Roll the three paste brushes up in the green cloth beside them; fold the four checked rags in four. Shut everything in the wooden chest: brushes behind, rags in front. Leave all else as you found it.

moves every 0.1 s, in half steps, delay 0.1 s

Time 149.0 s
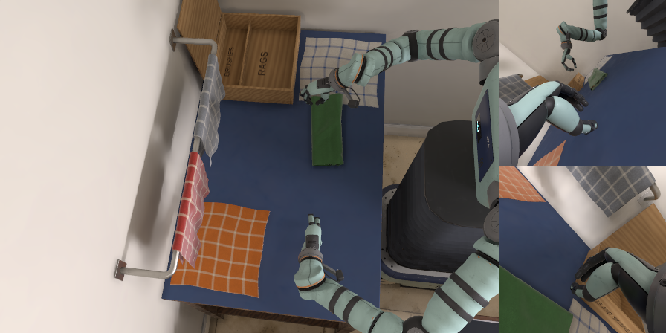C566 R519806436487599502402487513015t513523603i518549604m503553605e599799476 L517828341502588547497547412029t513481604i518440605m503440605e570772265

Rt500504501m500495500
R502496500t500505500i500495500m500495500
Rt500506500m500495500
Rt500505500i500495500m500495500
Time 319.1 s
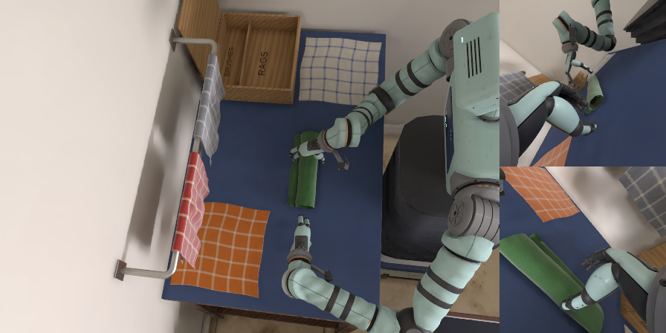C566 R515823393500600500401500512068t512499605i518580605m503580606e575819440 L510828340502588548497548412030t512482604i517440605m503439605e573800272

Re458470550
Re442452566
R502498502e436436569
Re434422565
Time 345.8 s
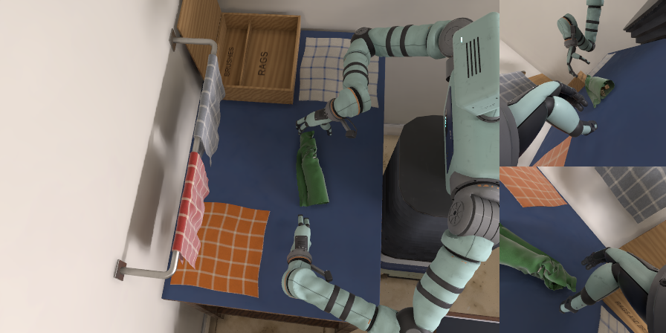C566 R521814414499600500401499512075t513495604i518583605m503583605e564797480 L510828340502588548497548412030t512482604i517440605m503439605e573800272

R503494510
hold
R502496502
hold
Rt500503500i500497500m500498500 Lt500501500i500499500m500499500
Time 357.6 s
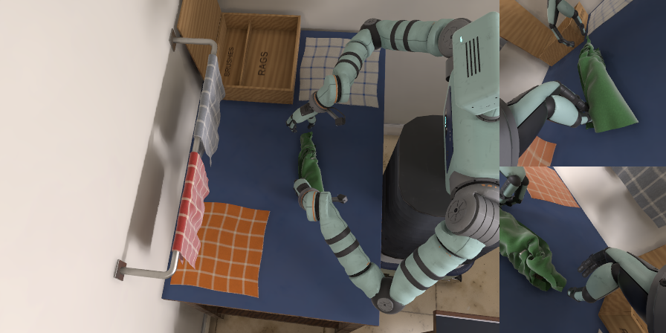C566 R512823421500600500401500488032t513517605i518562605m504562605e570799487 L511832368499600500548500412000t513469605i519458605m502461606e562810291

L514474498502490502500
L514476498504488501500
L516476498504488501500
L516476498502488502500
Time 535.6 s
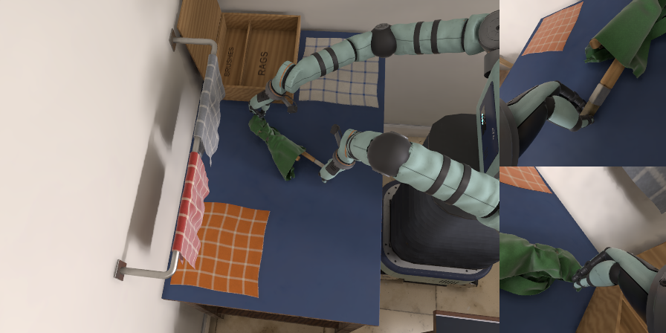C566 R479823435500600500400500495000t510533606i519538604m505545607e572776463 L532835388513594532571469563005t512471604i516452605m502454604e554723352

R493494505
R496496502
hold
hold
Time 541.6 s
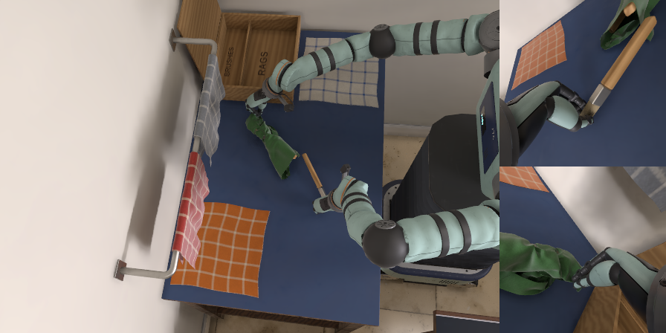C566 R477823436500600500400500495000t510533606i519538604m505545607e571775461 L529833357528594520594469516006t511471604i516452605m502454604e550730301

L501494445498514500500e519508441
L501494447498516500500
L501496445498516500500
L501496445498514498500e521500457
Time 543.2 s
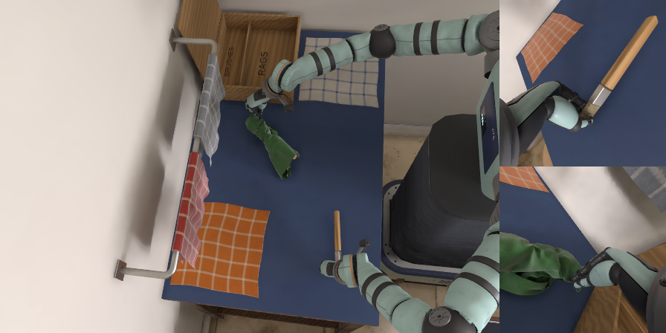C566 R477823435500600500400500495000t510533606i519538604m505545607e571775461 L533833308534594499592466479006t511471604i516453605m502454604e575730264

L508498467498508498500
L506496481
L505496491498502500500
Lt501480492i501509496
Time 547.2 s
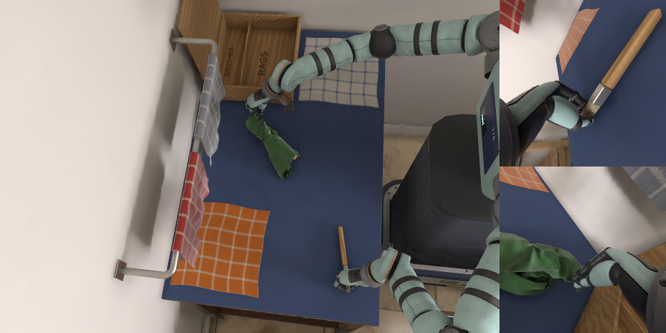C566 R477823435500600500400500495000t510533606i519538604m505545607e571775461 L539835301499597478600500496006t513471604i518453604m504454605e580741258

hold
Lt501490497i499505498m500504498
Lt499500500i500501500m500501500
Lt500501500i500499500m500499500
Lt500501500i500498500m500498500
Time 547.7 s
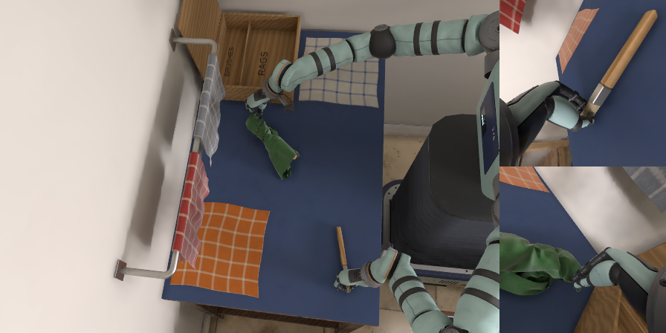C566 R477823435500600500400500495000t510533606i519538604m505545607e571775461 L539835301499598478600500496009t513473605i518452605m504453605e580741258

Lt500501500i500498500m500497500
Lt500502500i500497500m500497500
Lt500508499i500491500m500490500
Li500491500m500489500
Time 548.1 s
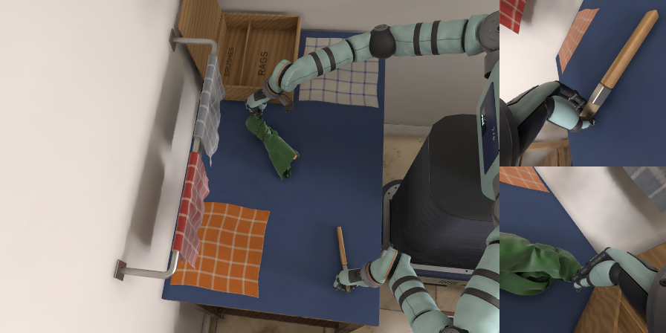C566 R477823435500600500400500495000t510533606i519538604m505545607e571775461 L539835301499598478600500496016t513476605i518447605m503448605e580741258

Lt500506500i500492501
hold
hold
hold
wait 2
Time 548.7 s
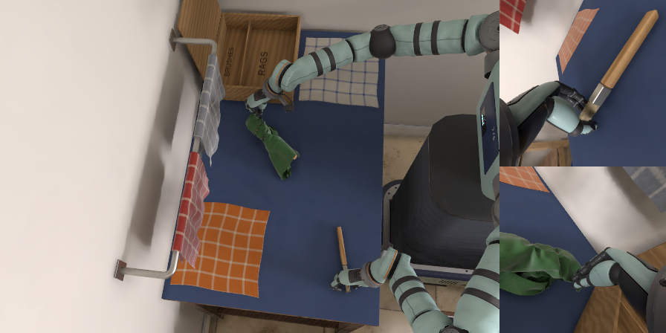C566 R477823435500600500400500495000t510533606i519538604m505545607e571775461 L539835301499598478600500496030t513482605i518439606m503440605e580741258

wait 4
L502492502
L502486502
L502478502
L502472502
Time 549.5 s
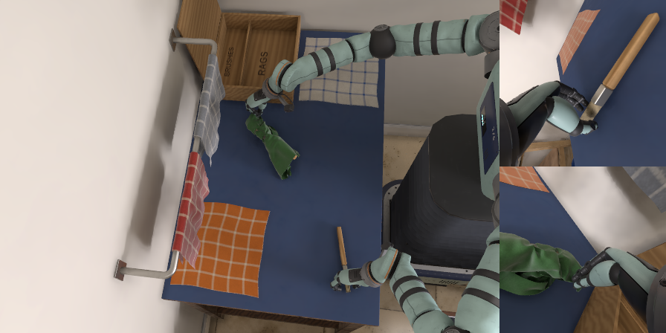C566 R477823435500600500400500495000t510533606i519538604m505545607e571775461 L539833301499598478600500496030t513482605i518439606m503440605e581740258

L501468506
L498466514502498502500
L492466531508494501500e485486512
L486470548512490502500
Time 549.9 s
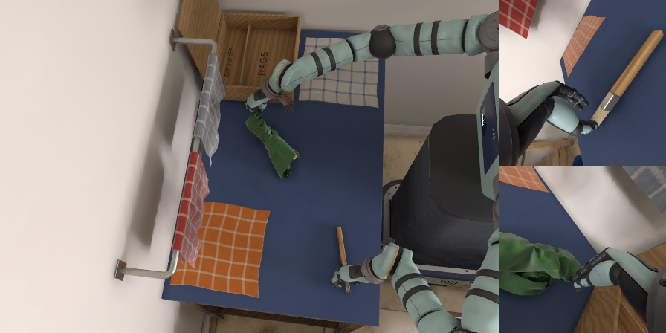C566 R477823435500600500400500495000t510533606i519538604m505545607e571775461 L537826305499598481600501498030t513482605i518439606m503440605e581736258

L482472565515486504500
L480474577519484504500
L476474582521484503500
L476474580521484503500
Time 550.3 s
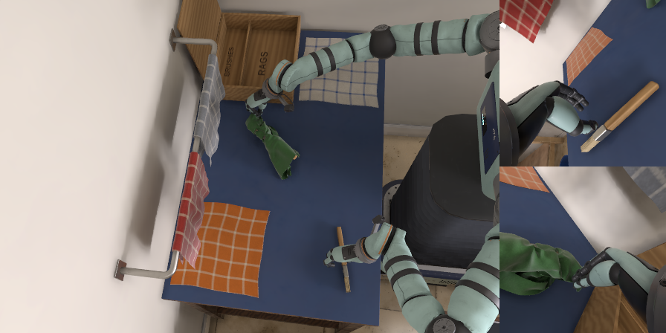C566 R477823435500600500400500495000t510533606i519538604m505545607e571775461 L532821321498600494599503510030t513482605i518439606m503440605e572738265

L478476577519484506500e452506547
L480478577519484506500
L481482575519482506500
L481488569519482508500
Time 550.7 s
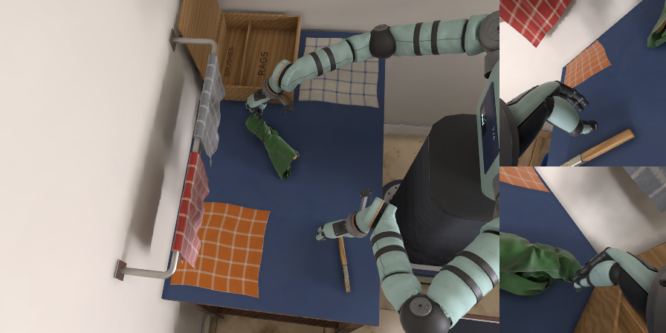C566 R477823435500600500400500495000t510533606i519538604m505545607e571775461 L526817340493599510597504526030t513482605i518439606m503440605e562740275

L484496565517482508500
L486498562515482508500
L486498562515482510500e469522554
L486500562517482510500e473526554
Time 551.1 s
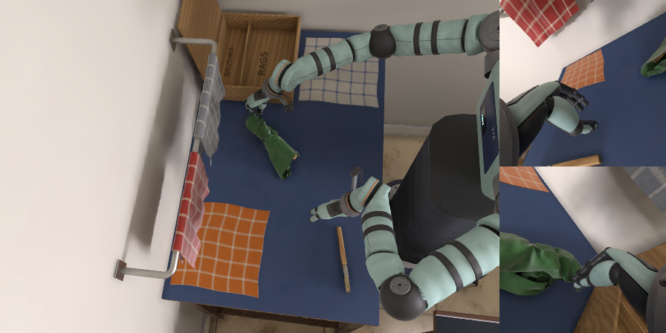C566 R477823435500600500400500495000t510533606i519538604m505545607e571775461 L522817353486597519592506538030t513482605i518439606m503440605e555745286

L486500562517482510500e482546547
L486500562517482508500e489562542
L487500558515482508500e500586534
L489500552513484508500e512604531
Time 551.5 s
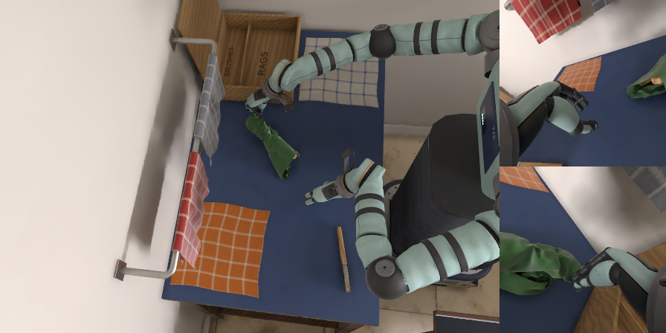C566 R477823435500600500400500495000t510533606i519538604m505545607e571775461 L518818368476593529585505553030t513482605i518439606m503440605e552759295

L491500537511488507500e515586524
L495500523509492505500e514556516
L499498510e507528509
hold
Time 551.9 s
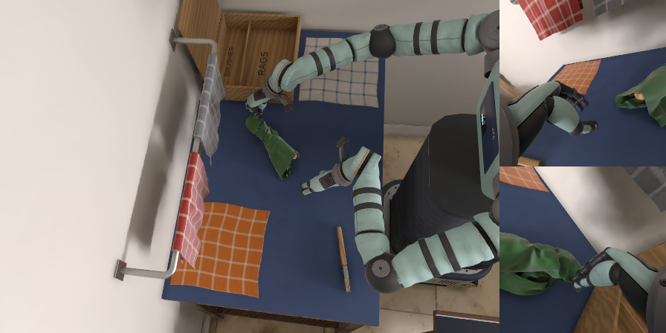C566 R477823436500600500400500495000t510533606i519538604m505545607e571775461 L516818373473591532582504558030t513482605i518439606m503440605e555772299

hold
hold
hold
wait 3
R508496499500502500500 L503496494498502500500
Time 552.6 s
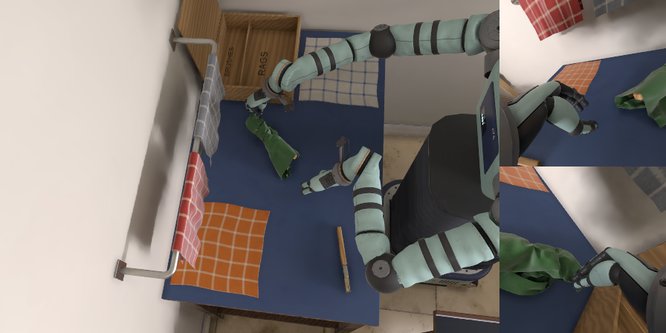C566 R477823436500600500400500495000t510533606i519538604m505545607e571775461 L516818373472591532582505557030t513482605i518439606m503440605e555772299

R512496500500506500500 L502492488498506498500e508506487
R520496501500510500500 L502490482498510496500e513512478
R526496499500512500500 L501486478495512495500e515510472
R528496500500516500500 L502486471493514495500e516506470
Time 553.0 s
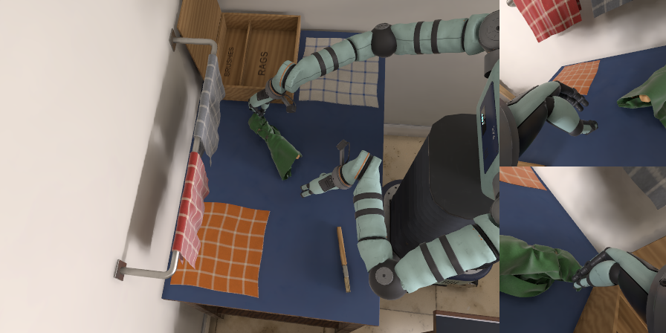C566 R481823436500600500400500503000t510533606i519538604m505545607e573777464 L516816368478593531586504550030t513482605i518439606m503440605e557773294

R531496502500516500500 L502486469493516495500e512492466
R533496502500516500500 L500484470493516495500
R530496500500518500500 L500484470493514493500
R530496500500518498500 L500484470493514493500
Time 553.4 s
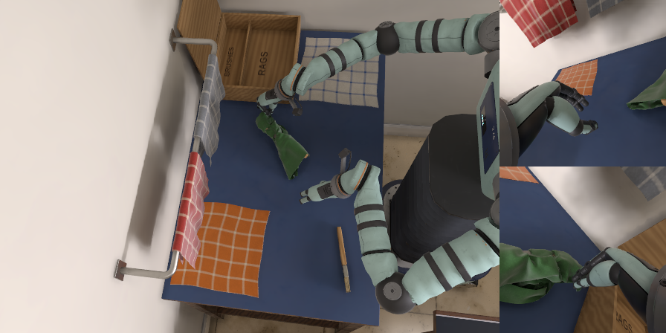C566 R487823436499600500401499515000t510533606i519538604m505545607e577781468 L516814362485595528591502541030t513482605i518439606m503440605e560770286

R532496500500516498500 L500486472493516495500
R532496498500516500500 L499486476493516495500
R532496496500516500500 L496488482496514497500
R531496492500516498500 L493492489498512498500
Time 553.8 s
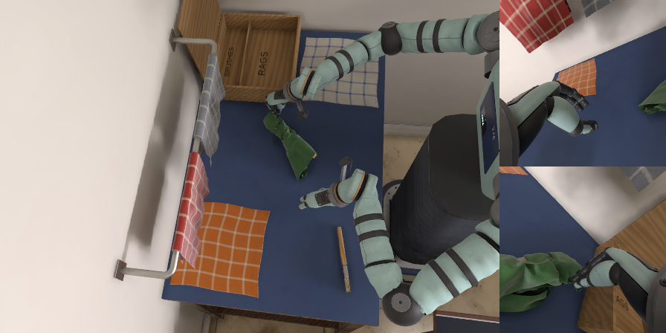C566 R494823435499600500404499527000t510534606i519537604m505545607e580784470 L516812357492596525595501530030t513482605i518439606m503440605e562765280

R531496490502518498500e503508496 L489496493498510498500
R533498488502518500500e505508495 L488498498500510500500
R533498488500516500500 L488496498500510500500
R533496488500516500500 L488496498500510500500
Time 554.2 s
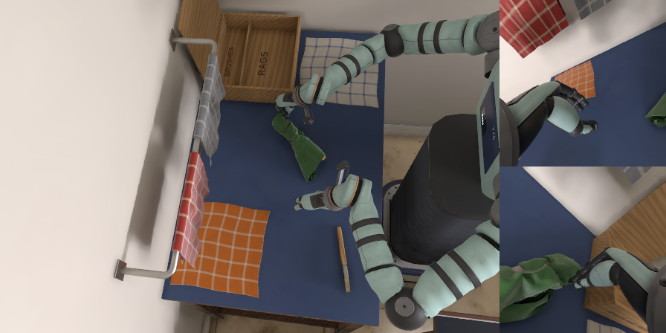C566 R500823433499600500408499540000t510534606i518536603m505546607e582787470 L513812356494597525598500522030t513482605i518439606m503440605e562764279

R533496488500516498500 L488496500500510500500
R533496488500516498500 L490498499500510500500
R533496488500516500500 L490498499500510500500
R532498486500516500500 L488496498500510502500
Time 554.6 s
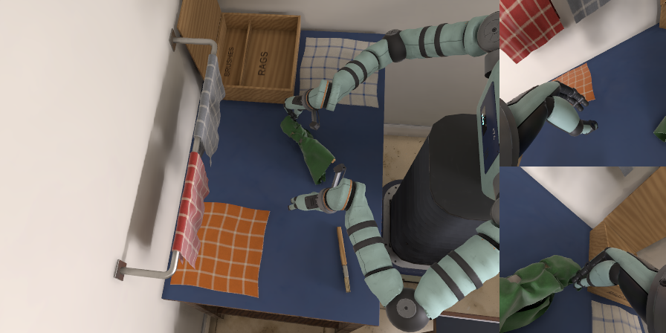C566 R507823430499600500414500551000t509534606i518535603m505546607e584791468 L510812355497597525599500514030t513482605i518439606m503440605e563763278

R530496486500516498500 L488496498500510502500
R531496490502516498500 L490498497500508500500
R529496490502514500500 L490496499500508500500
R521498493500510500500 L494496501500506500500
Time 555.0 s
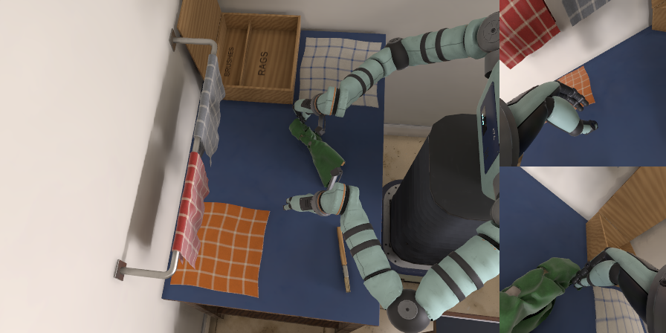C566 R514823428500600500420500560000t509535605i518534602m505546608e587796464 L507812355498597526600500507030t513482605i518439606m503440605e563762278

R513498494500508500500 L496496501500504500500
R508498497
hold
hold
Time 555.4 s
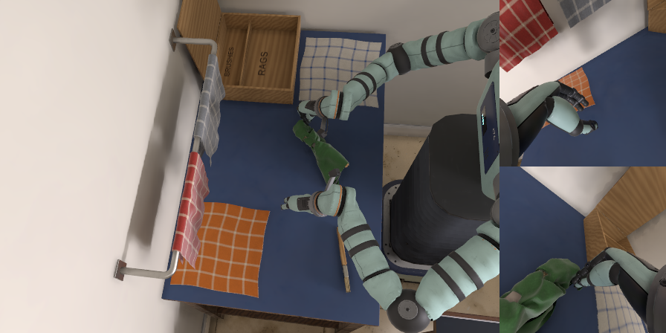C566 R515823427500600500422500563000t509535605i518534602m505547608e587798462 L506812355499597526600500505030t513482605i518439606m503440605e563762278

hold
R502496502
hold
L504498501
R502498502
hold
R502496502
hold
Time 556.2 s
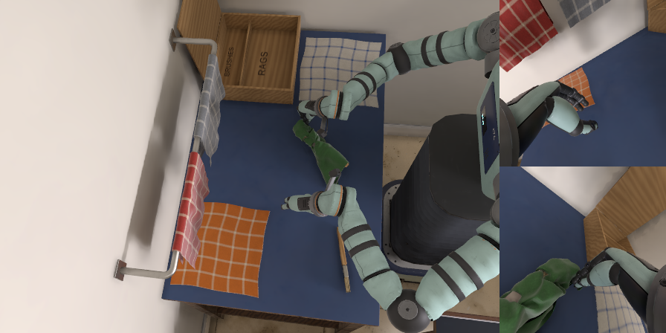C566 R515823427500600500422500563000t509535605i518534602m505547608e587797462 L506812355499597526600500505030t513482605i518439606m503440605e563762278

R502496500500498500500
R499496496500496500500 L506494499500496498500
R495496493500492500500 L514492498497492494500
R493496489500486500500 L520490495495488491500
R490496487500482500500 L526488495495484489500
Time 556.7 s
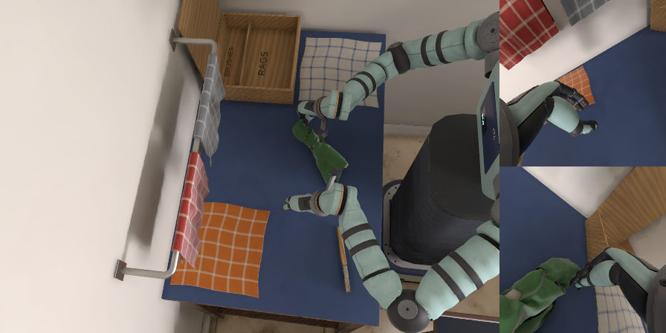C566 R514823426500600500419500559000t509535605i518534602m505547608e586796463 L508811355501597524599497510030t513482605i518439606m503440605e562761278

R490496485500480500500 L528486494493484489500
R490496483498480500500e485480512 L527486492492484487500
R488496483498480500500 L527486492492482485500
R488496483500478500500 L529488494492482485500
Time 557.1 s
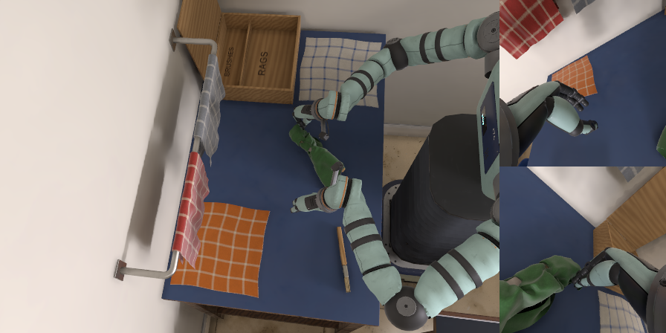C566 R511823422500600500411500546000t509535605i518534603m505546608e584792465 L514809353507598520597488523030t513482605i518439606m503440605e560757279

R488496483500478500500 L529488494492482487500
R488496483498480500500 L528488496494482487500
R490496483498480500500 L528490500496482486500
R490496483500480500500 L527494507496482484500
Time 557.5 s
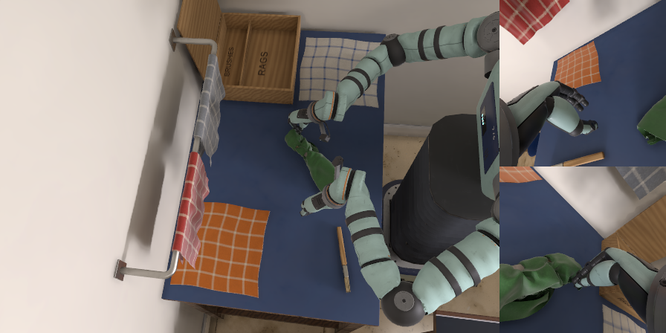C566 R508823418500600500405500531000t509535605i518535603m505546608e582790465 L520807352515597518591480537030t513482605i518439606m503440605e558753282

R490496483500480500500 L526496513498482484500
R490496483498480500500 L526498517500482486500
R492496483498482502500 L527498519500482486500
R492496483498482502500 L529500519500482484500
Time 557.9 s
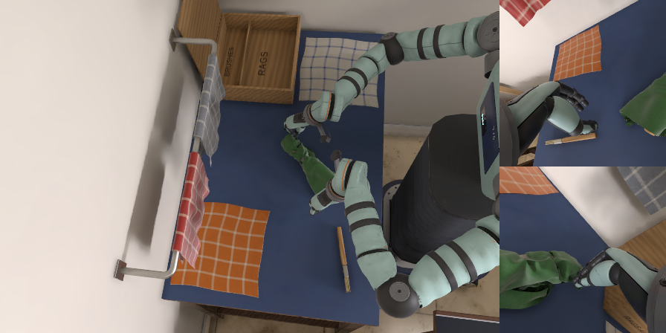C566 R505823415500600500401500516000t509535605i518535603m505546608e580788465 L526807354523595520582470549030t513482605i518439606m503440605e555751286

R492496483500480500500 L529500519500482486500
R492496483500480500500 L526500517500482486500
R490494483498482500500 L524500515500482486500
R492496487498486500500 L520498514500486488500
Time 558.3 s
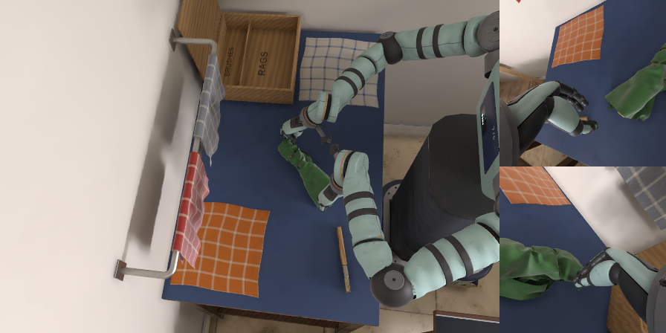C566 R503823410500600500400500502000t509535605i518535603m505546608e578786464 L532808359530592524570462560030t513482605i518439606m503440605e553748291

R497496492500490500500 L515498510501490492500
R499496496500494500500 L511498507
L506496503500498498500
hold
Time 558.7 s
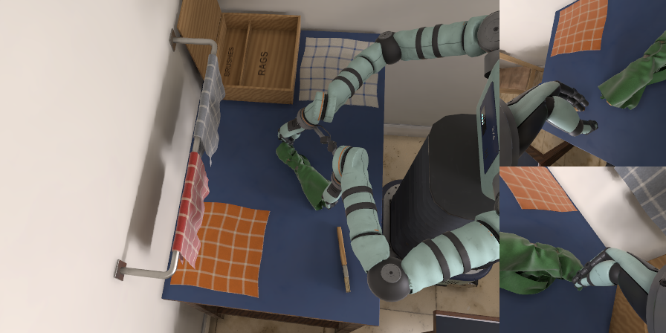C566 R502823409500600500400500495000t509535605i518535603m505546608e577785463 L534808361533591526564458564030t513482605i518439606m503440605e552748293

R502496500
hold
hold
L502498500
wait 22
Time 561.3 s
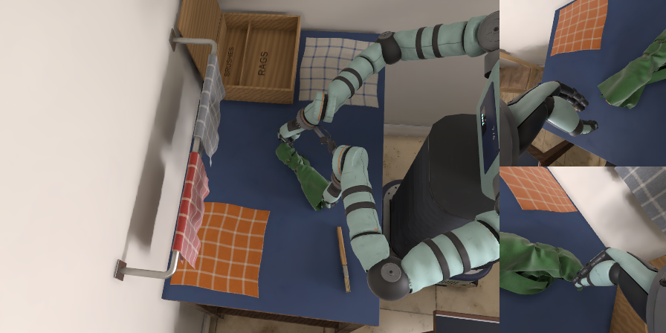C566 R502823409500600500400500495000t509536605i518535603m505546608e577785463 L534808360534590526564458564030t513482605i518439606m503440605e552748293

hold
hold
hold
hold
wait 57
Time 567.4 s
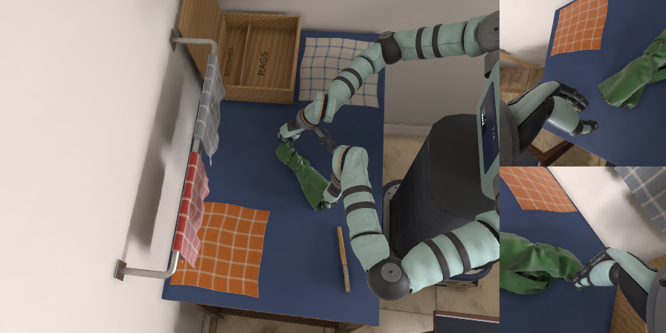C566 R502823409500600500400500495000t509536605i518535603m505546608e577785463 L534808360534590526564458564030t513482605i518439606m503440605e552748293

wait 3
L500498502t500497500i500504500m500501501
L496500502t500491500i500509500m500506501
L493502505502498500500t500488500i500507499m500512500
L489504507502496498500t500495500i500507500m500506500
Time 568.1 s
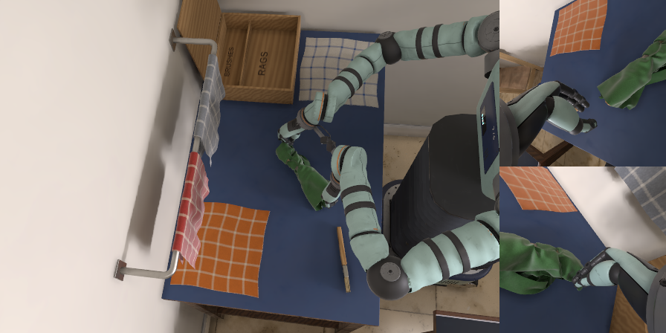C566 R502823409500600500400500495000t509536605i518535603m505546608e577785463 L533809361534590527563457564017t513475605i518446606m503445606e552748293

L487506510t500495500i500505500m500506500
L487506512502498498500t500497499i499503499m500501499
L487504512502496498500t501490496i499507497m500504498
L487504510t500498499i500502499m500501499
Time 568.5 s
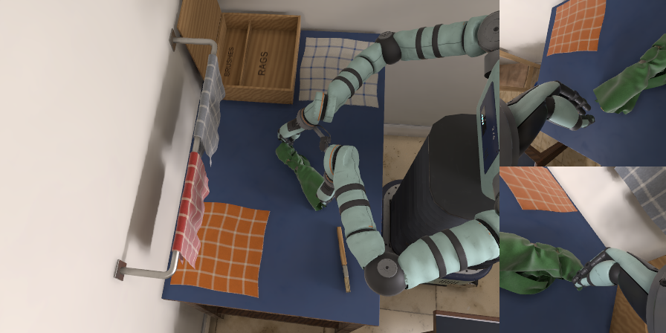C566 R502823409500600500400500495000t509536605i518535603m505546608e577785463 L530810363535589528561455566005t513469604i517452604m503450605e551750296

L485506510502498500500t500495498i500505499m500503499
L485506510502496498500t501490497i500507498m500504499
L489506509502496498500t501485494i499510496m500506498
L493508509t501489496m500504499
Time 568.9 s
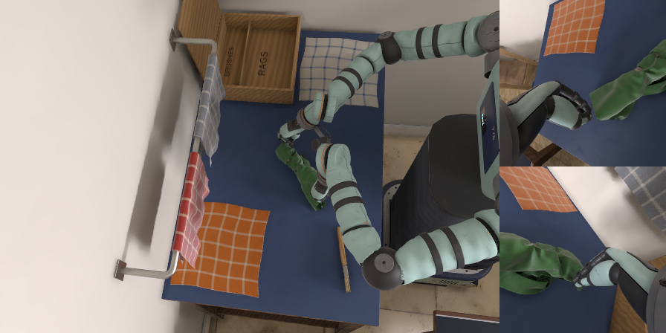C566 R502823409500600500400500495000t509536605i518535603m505546608e577785463 L526812366536588530558453567000t513463602i518456604m503455603e550752299

L499508508t500507503i500496502m500496502
L503508506
L505510505
L507510505i500498500
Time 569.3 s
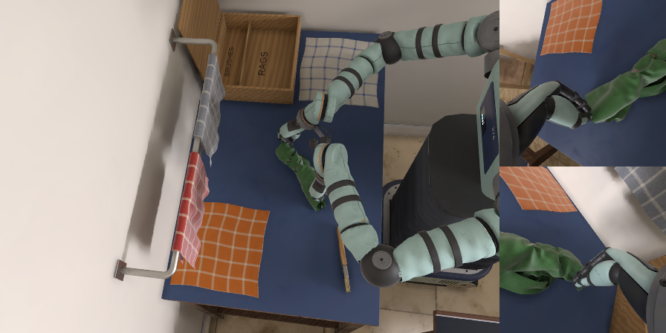C566 R502823409500600500400500495000t509536605i518535603m505546608e577785463 L526815367536588530558453566004t513468604i518452605m503452605e550754300

L505508505t500502500
L501506506
L495504509
L491502511
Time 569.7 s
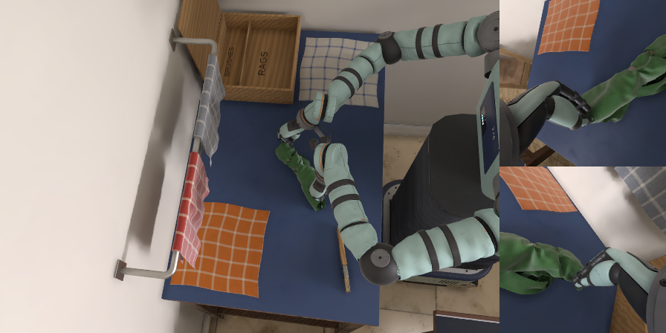C566 R502823409500600500400500495000t509536605i518535603m505546608e577785463 L525817369536588530558453566006t513470604i517451605m503451605e549755302

L489500511
L487498512
L487498512
L487498512
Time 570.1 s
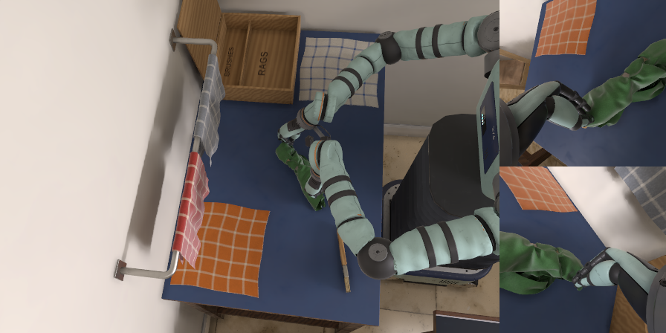C566 R502823409500600500400500495000t509536605i518535603m505546608e577785463 L523818371536588530558453567007t513470604i517451605m503451605e549756305

L487498512
L487500512
L487500512
L489498511
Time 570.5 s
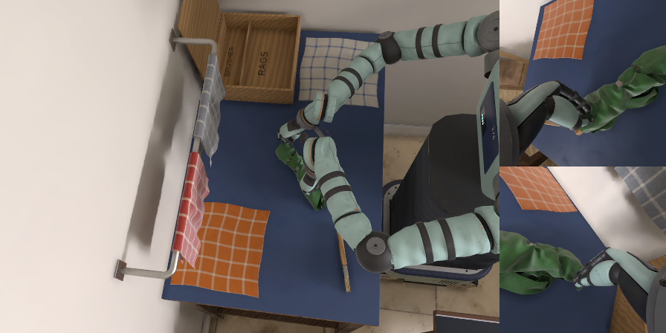C566 R502823409500600500400500495000t509536605i518535603m505546608e577785463 L519818374536588530558453567007t513470604i517451605m503451605e548757309

L489498511
L489498509
L493498507
L497498504
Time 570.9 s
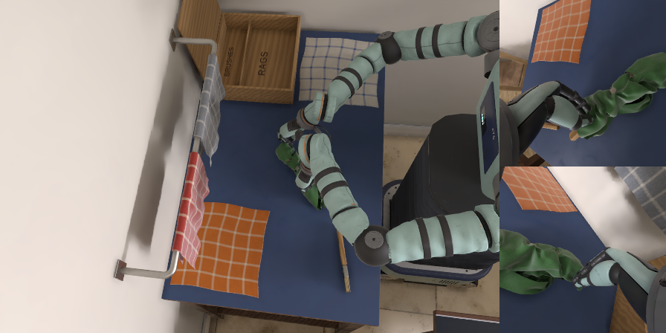C566 R502823409500600500400500495000t509536605i518535603m505546608e577785463 L516819376536588530558453567007t513470604i517451605m503451605e548757312

hold
hold
L502496500
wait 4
L502496500
L500492498
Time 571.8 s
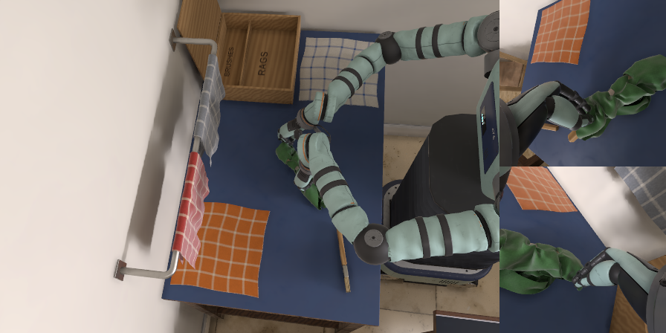C566 R502823409500600500400500495000t509536605i518535603m505546608e577785463 L516819376536588530558453567007t513470604i517451605m503451605e548757313

L496488499
L496486499
L496484499
L494484497
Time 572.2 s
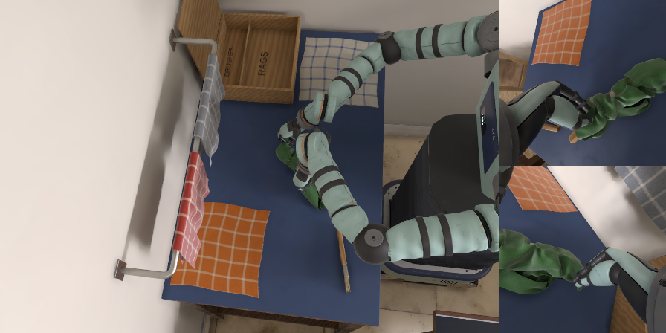C566 R502823409500600500400500495000t509536605i518535603m505546608e577785463 L515816376536588530558453566007t513470604i517451605m503451605e547756313

L496488497
L500492498
hold
L502496500
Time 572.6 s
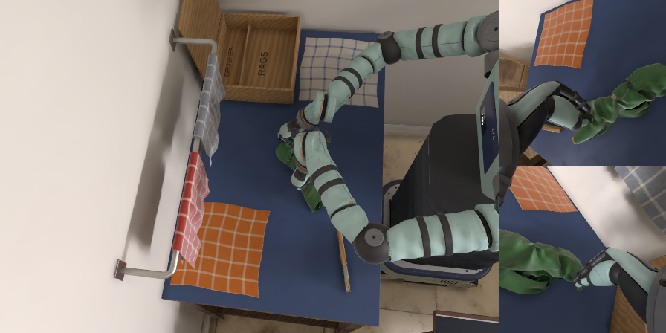C566 R502823409500600500400500495000t509536605i518535603m505546608e577785463 L514815376536588530558453566007t513470604i517451605m503451605e547755313

hold
L502496500
Lt500501500i500498500m500499500
L504496498t500507500i500493500m500493500
L507494495t500511500i500489500m500489500e501508496
L513494490t500509500m500491500
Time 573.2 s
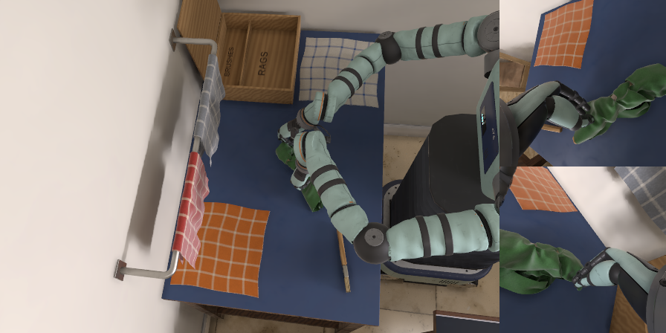C566 R502823409500600500400500495000t509536605i518535603m505546608e577785463 L514815375536588530558453566018t513476604i517445605m503445605e547755312

L518494484
L522490481
L524490481
L524490481
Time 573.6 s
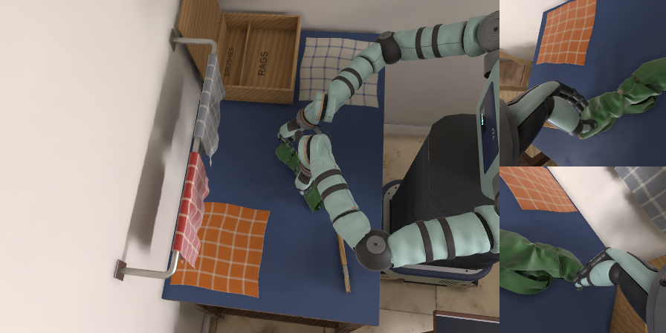C566 R502823409500600500400500495000t509536605i518535603m505546608e577785463 L518814372536588530559454566028t513480604i517440605m503440605e548754307

L522490481
L522490481
L522492483500500498500
L517492488
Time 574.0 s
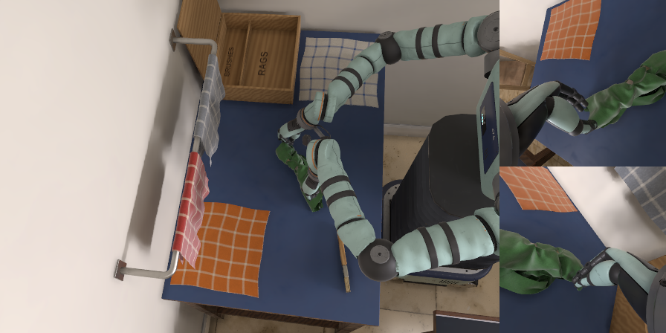C566 R502823409500600500400500495000t509536605i518535603m505546608e577785463 L522812368536588530558454566028t513481604i517440605m503440605e549752301

L511494493
L507496495
hold
L502496500
